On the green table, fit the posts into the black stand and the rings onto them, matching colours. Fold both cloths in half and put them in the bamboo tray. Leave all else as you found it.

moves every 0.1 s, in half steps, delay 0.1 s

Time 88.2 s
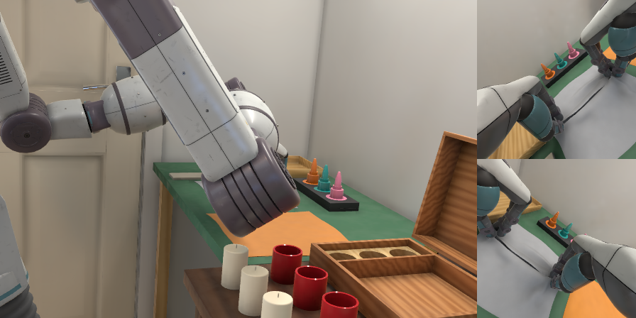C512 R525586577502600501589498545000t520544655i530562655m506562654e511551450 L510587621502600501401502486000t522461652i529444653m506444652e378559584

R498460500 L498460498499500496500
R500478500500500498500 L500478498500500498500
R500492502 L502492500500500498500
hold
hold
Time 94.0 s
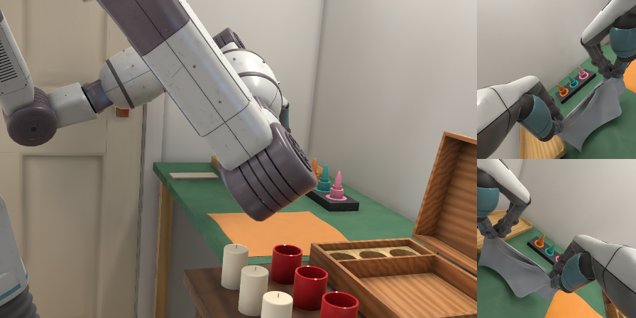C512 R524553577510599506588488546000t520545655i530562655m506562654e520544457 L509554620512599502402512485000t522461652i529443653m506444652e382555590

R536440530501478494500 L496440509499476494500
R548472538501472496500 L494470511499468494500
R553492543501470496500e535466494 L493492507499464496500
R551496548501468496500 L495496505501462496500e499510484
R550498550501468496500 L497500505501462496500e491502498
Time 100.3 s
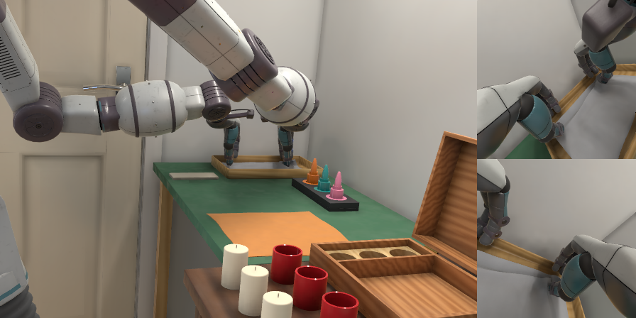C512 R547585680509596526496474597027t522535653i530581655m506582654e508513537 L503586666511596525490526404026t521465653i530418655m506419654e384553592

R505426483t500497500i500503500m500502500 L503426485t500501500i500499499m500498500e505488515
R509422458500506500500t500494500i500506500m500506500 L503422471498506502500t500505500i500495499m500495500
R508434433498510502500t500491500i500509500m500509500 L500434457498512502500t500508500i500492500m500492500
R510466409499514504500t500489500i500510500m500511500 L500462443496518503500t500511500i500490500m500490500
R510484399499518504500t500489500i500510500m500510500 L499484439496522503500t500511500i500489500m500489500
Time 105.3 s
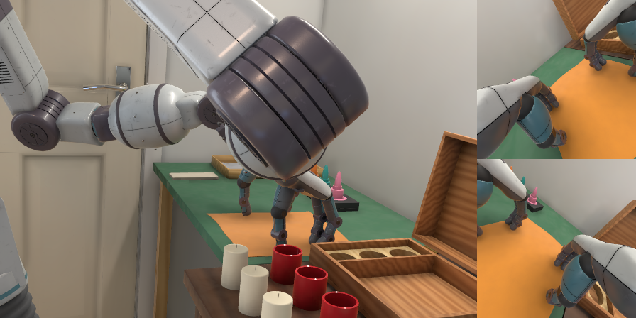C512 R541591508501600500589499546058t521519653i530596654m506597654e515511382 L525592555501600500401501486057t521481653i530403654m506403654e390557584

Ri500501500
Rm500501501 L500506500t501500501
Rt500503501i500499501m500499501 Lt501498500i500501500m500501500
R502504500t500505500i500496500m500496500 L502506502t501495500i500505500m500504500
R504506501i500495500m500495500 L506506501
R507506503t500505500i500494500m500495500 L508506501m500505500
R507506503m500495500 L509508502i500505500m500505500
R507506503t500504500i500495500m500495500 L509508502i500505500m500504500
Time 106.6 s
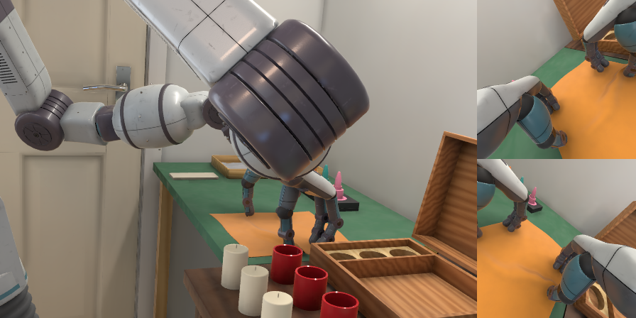C512 R543591510501600500589500546040t521525654i530586655m506585654e516512383 L527592555500600500401500486050t521484653i529414654m506414654e393556583

R509508504t500507500i500494500m500495500 L509508502i500504500m500504500
R507508503t500507499i500494500m500495500 L509508502m500504500
R507508503t500509499i500494500m500495500 L509508502i500503501m500504501
R507508503t500508499i500493500m500495500 L509508502i500503501m500504501
R507508503t500505500i500494500m500495500 L509508502i500503501m500504501
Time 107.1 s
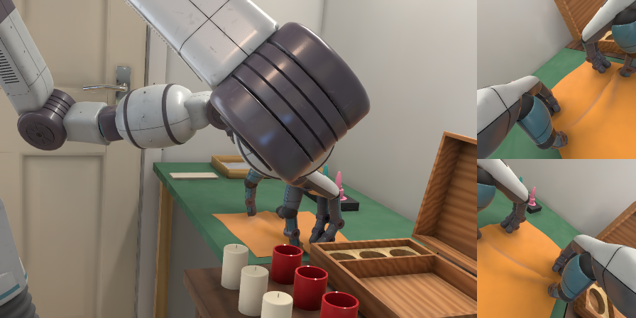C512 R545591511501600500589500546024t521533653i529578655m506577654e516513384 L529592555500600500401500486044t521485653i529420654m506421654e394556583

R507508503t500504500i500494500m500495500 L509508502i500504500m500505500
R505508503t500504500i500494500m500495500 L509508502i500504500m500505500
R505508503t500505500i500494500m500495500 L509508502i500504500m500505500
R507508503t500506500i500493500m500495500 L509508502i500504500m500505500
Rt500505500i500493500m500495500 L506508501i500503501m500505500
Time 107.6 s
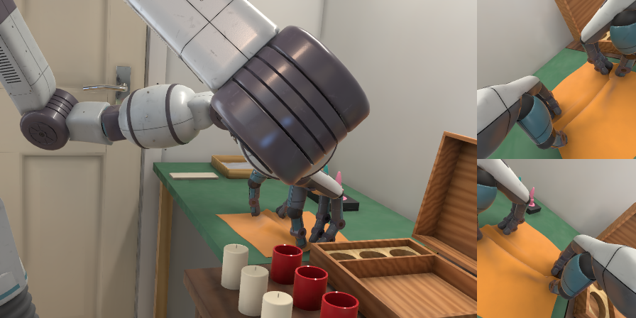C512 R546591512501600500589499546011t522538653i529570655m506570655e517513385 L531592555500600500401500486037t521485653i529427654m506428654e396555583

R502508502t500506500i500493499m500495500 L504508501i500503501m500505500
Rt500506500m500495500 Lt501496500i500504501m500505500
Rt500507500m500494500 Li501505500m500505500
Rt500508499 Li501506500m500505500
R502510498t500505498m500499499 Lt500492500i500504499m500501500
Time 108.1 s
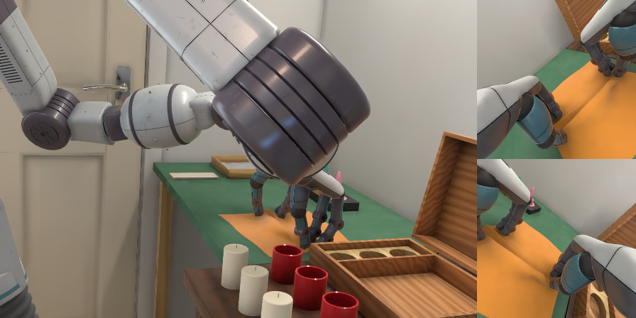C512 R547591512500600500589500546000t521543654i529563655m506563655e517513386 L532592556501600500401501486028t521483653i529434655m506435655e397555582

R502510498t501511497i500494498m500497498 Lt500487499i500505498m500501499
Rt501515496i500491497m500495498 Lt500482498i499508497m500503498
Rt501518495i500490496m500495498 Lt501481497i499510496m500505498
hold
Lt501487498i500505498m500504499
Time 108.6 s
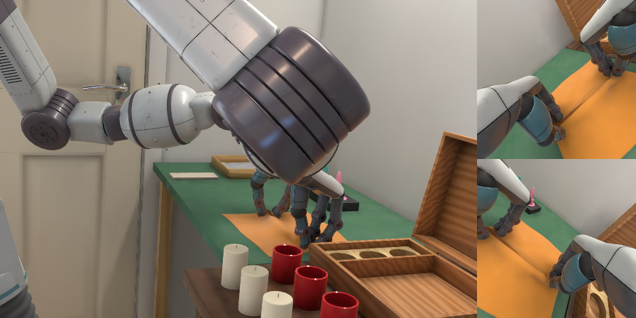C512 R547591512500600500589500546000t521544654i530562655m505561655e517513386 L531592555500600500401500486010t521472653i529442653m506439653e396555582

Rt501517495 Lt501491499
Lt501492499i500502500
Lt501492499
Lt501492499
Lt501492499
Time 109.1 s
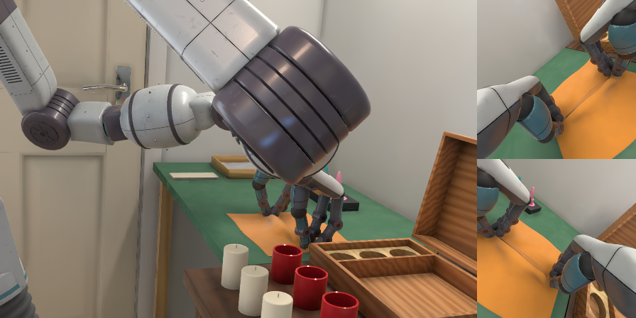C512 R547591512500600500589500546000t521544654i531563655m505561654e517513385 L532592555500600500401500486000t522463652i529446652m506443652e397555582

R502508500 L502504502
R502496500500500498500 L502494502502500498500t501492498
R502480500 L502480500501500496500t501492498
R500460502503500495500 L502460498501500494500e498492511
R496448501503500493500 L500446498501500494500e501488514
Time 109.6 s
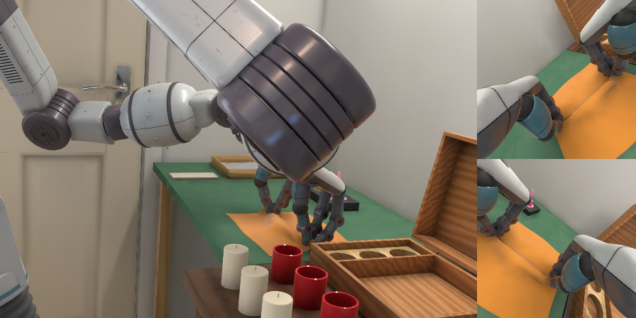C512 R547588512501600500589499546000t521545654i531563655m505560654e518512385 L532589556502600501401502486000t521459652i529445652m506443652e396555583

R498452500501500494500 L498450498
R498466500502500498500 L498468498500500498500
R500484500 L500484498500500498500
Li500499499m500496501
hold
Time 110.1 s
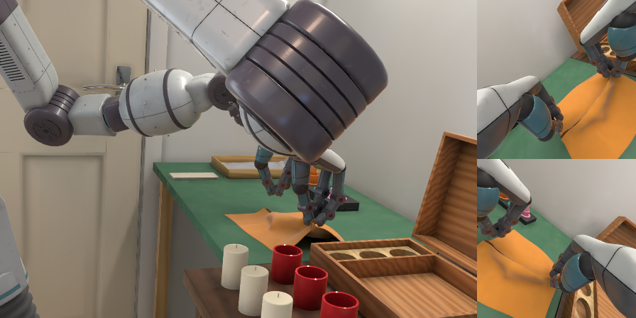C512 R547579512504600502589495546000t521545654i531563655m505560654e519507383 L532580555506600501401506486000t521459651i529444653m506443652e397554585

Lt501498500i500498500m500496501
Lt500505501i500496501m500496501
L498504498t500499502i501486502m500488501
R500506500 L489512496t500502502i500485502m500486501
R500512500 L480520493498500502500i500486501m500488501
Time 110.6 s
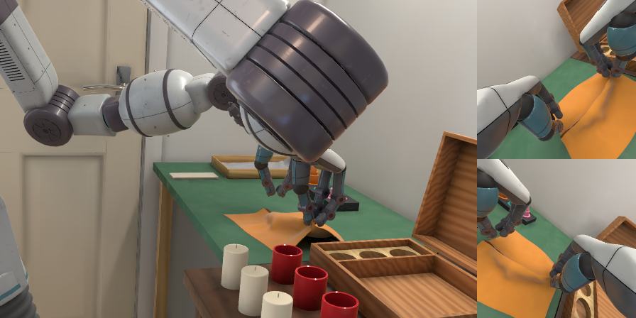C512 R547579512504600502589495546000t521545654i531563655m505560654e519507384 L531580555505600501401506486008t521459653i530431654m506430654e396554585

R500518500498500500500 L470528491499500504500
R500524500498500502500 L466532490499500506500
R498528500e499508504 L464536490499500506500
R500530500498500502500e499510504 L470534491499500506500
R500530500498500502500 L480528493
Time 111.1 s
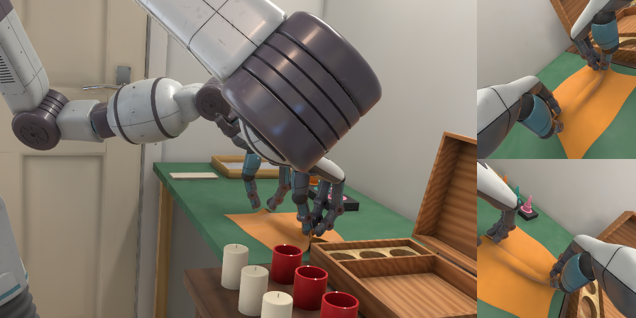C512 R547585512503600501589497546000t521545654i531563655m505560654e519510385 L523589553501600500401501486015t521460653i529424654m506424655e389557584

R500528500499500504500 L491522498
R500522500 L498516500
R500514500 L500516500
R500510498
L498510498m500496502
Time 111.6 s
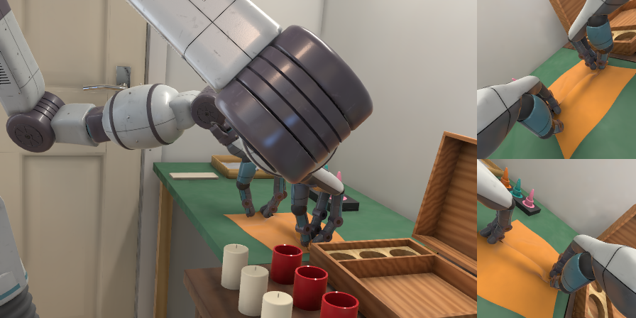C512 R547590512501600500589499546000t521545654i531563655m505560654e517513386 L521592552501600501401501486014t521460653i529424654m506427653e387558583

R502502500 L489510498
L479508496m500495502
L471508495t500504500
L467508496m500498501
L462508495m500502500
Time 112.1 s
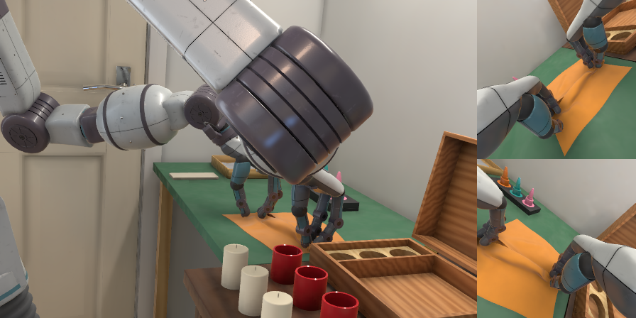C512 R547590512501600500589499546000t521545654i531563655m505560654e517513385 L517592552501600501401501486018t521459653i529423655m506419655e384558583

L462508495t501500500m500501499
L467510496t501494499i500503499m500505498e473500507
L471510497t501490498i500506499m500507498
L481508497t501490498i500507498m500507498
L491506498
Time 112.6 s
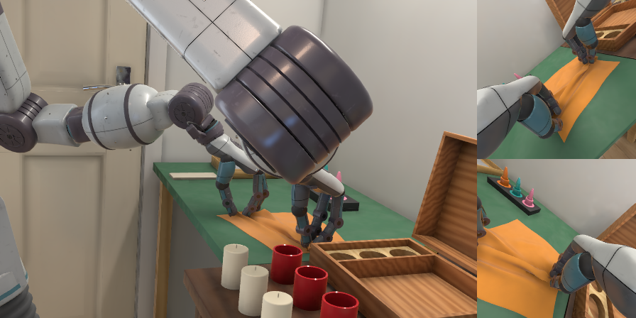C512 R547590512501600500589499546000t522545654i531563655m505560654e517513385 L510592551501600501401502486010t522454651i529427654m505419655e377559584

L496496501m501506498
L500484502t500499500i500501500m500504499
L513474504t499508501i500494501m500496500
L527474503t499521502i500482502m500485501
L540484505t499530502i500475501m500482501
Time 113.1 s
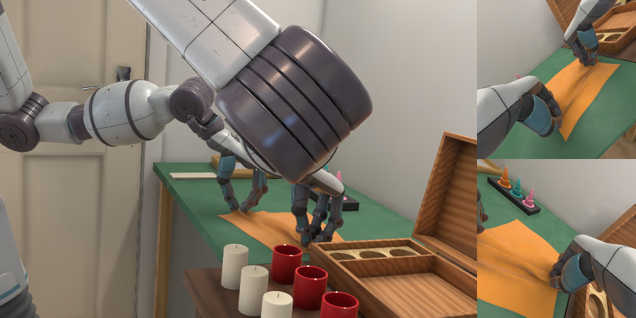C512 R547590512501600500589499546000t521545654i531563655m505560654e517513385 L512588551500600500401500486015t522457652i529424654m506419653e380558585

L544494506t500524502i500479501m500483501
L544498506
L544496506m500496500
L538496505t500502500
L529498503
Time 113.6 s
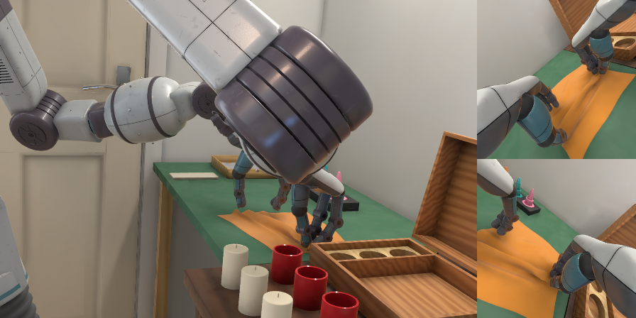C512 R547590512501600500589499546000t521545654i531563655m505560654e517513385 L522586552500600500401500486057t522481654i529403655m506403654e389557584

L515500503
hold
hold
hold
hold
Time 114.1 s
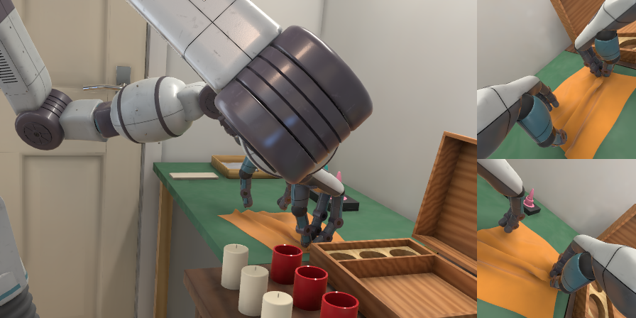C512 R547590512501600500589499546000t521545654i531563655m505560654e517513385 L525586553500600500401500486057t521481654i529403655m506403654e392556584

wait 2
L502510500
L502520500
L500526498
L500524500
L500520500
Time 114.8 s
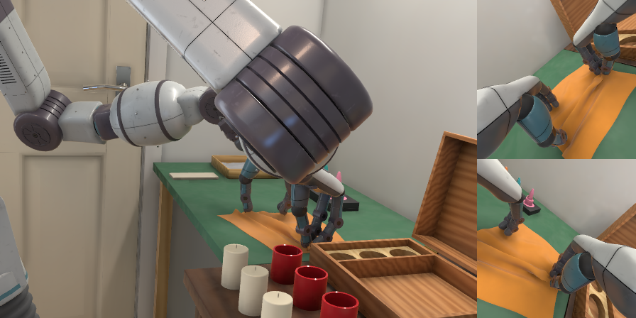C512 R547590512501600500589499546000t521545654i531563655m505560654e517513385 L525590553500600500401500486057t521481654i529403655m506403654e391557583

L500514500
L500508500
hold
Li501500500
hold
L498508500
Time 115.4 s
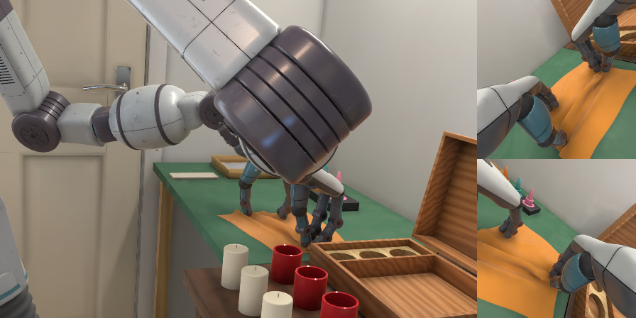C512 R547590512501600500589499546000t521545654i531563655m505560654e517513385 L525592553500600500401500486058t521481653i530403655m506403654e391557582

Lm500499501
Lt500498500i500502500m500501501
L502508500t500495500i500505500m500505500
L504506501e503496504
L506506501t500499500i500505500m500505500e505496505
L507506503i500505500m500505500
L507506503i500505500m500505500
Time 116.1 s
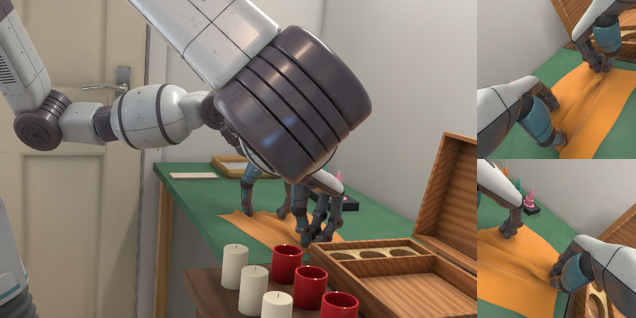C512 R547590512501600500589499546000t521545654i531563655m505560654e517513385 L526592553500600500401500486054t521483654i530409655m506408654e392556583

L509506502i500505500m500505500
L509508502t500498500i500505500m500505500
L507508503i500505500m500505500
L507506503i500505500m500505500
L507508503i500505500m500505500
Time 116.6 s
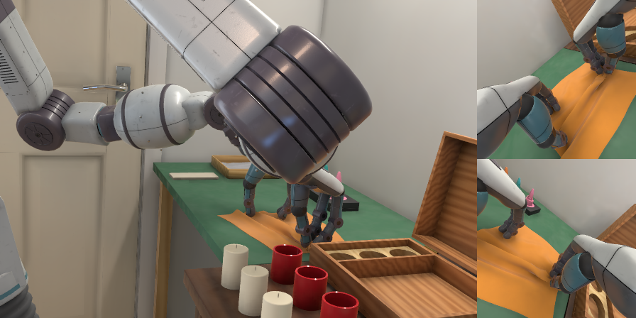C512 R547590512501600500589499546000t521545654i531563655m505560654e517513385 L528592553500600500401500486049t521485654i530416655m505414654e393556583

L506508501i500505500m500505500
L506508501i500505500m500505500
L507508503i500505500m500505500
L507508503i500505500m500505500
L507508503i500505500m500505500
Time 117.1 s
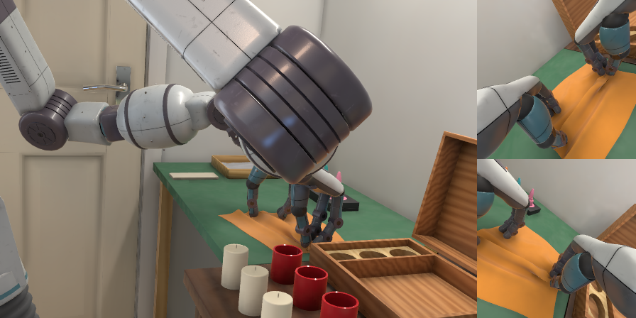C512 R547590512501600500589499546000t521545654i531563655m505560654e517513385 L530592553500600500401500486042t521485654i530423655m505421655e395556582

L506508501i500505500m500505500
L506508501i500505500m500505500
L507508503i500505500m500505500
L507508503i500505500m500505500
L506508501i500505500m500505500
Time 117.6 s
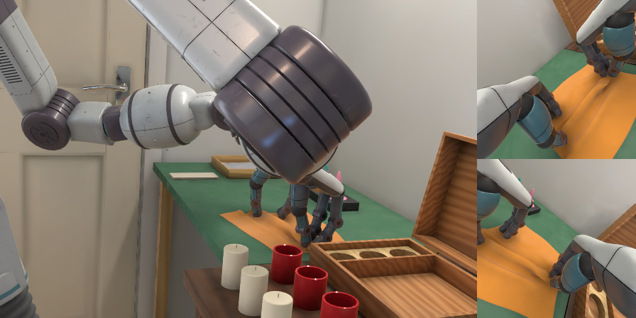C512 R547590512501600500589499546000t521545654i531563655m505560654e517513385 L532592554500600500401500486033t521485654i530432655m505429655e397555582

L504508501i500505500m500505500
Li500505500m500505500
Li500505500m500506500
Lt501489499i500502499m500502499
Lt501484498i500504498m501503498
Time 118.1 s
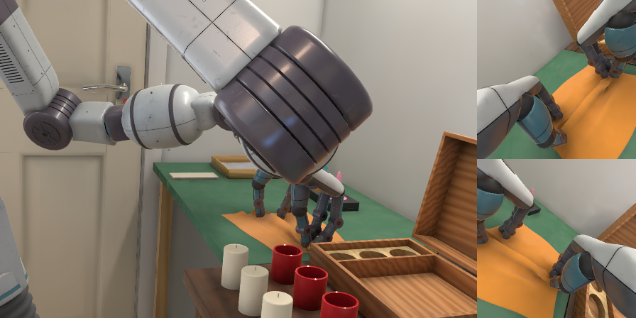C512 R547590512501600500589499546000t521545654i531563655m505560654e517513385 L533592554501600500401501487024t521481654i530439654m505434655e398555582

Lt501481498i500506498m501504498
Lt501482498i500507498m500504499
Lt501484498m500503499
Lt501487498i499504499m500504500
Lt501488498m500504500
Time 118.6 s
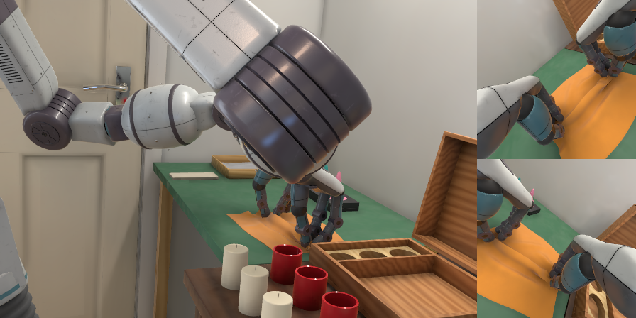C512 R547590512501600500589499546000t521545654i531563655m505560654e517513385 L532592554499600500401499486004t521467652i530446652m506440653e398555582

hold
Lt501489498m500503499
hold
Lt501489498
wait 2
R500494502 L502492502502500498500t501489498
R500482502500500498500 L500474502501500496500
